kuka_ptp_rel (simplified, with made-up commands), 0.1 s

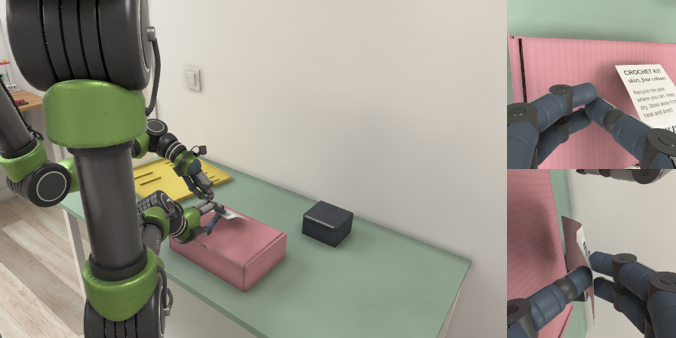R joints -46 -10 98 -31 -62 53, 509 11 957, 98 2 -18, 18 0 98, 0, tips 0 -7 144, 12 6 146, -12 6 146. L joints 5 7 89 66 -89 77, 565 102 952, 29 -42 -86, -12 -91 40, 0, tips 0 4 145, 12 -5 146, -12 -6 146. Torso joints 745. Base. Camera -152 -630 1553, 70 55 -45, 63 -78 2

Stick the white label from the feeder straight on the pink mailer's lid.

R: PTP_REL {A1 -0.07, A2 0.02, A3 -0.05, A4 -0.05, A5 -0.01, A6 0.09}
L: GRIP(0.1)
L: SET_thumb({thumb_x 0.0, thumb_y -1.6, thumb_z -0.5})
